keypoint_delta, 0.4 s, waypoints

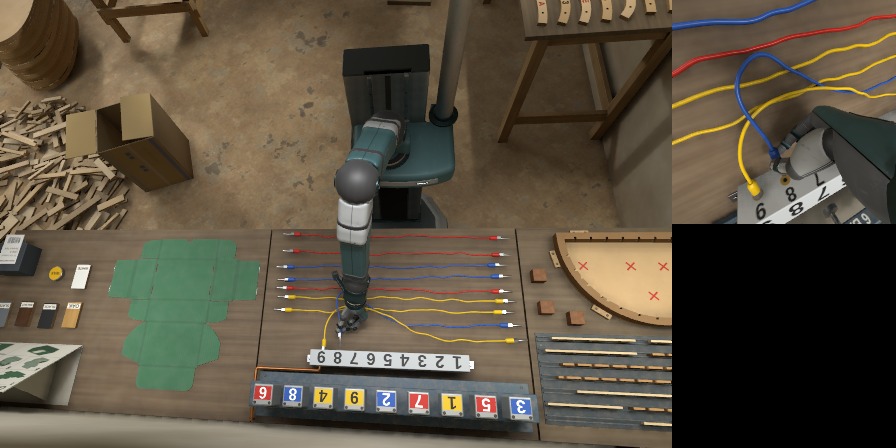R -167 1350 189, -64 52 -56, 65 76 -3, 2, tips 14 34 125, 16 57 126, 7 45 62. Base. Camera 1388, -13 92 37, 99 14 0

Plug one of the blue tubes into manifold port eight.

R499499495502503501496497501t502515495i502487495m500500501 B500500500
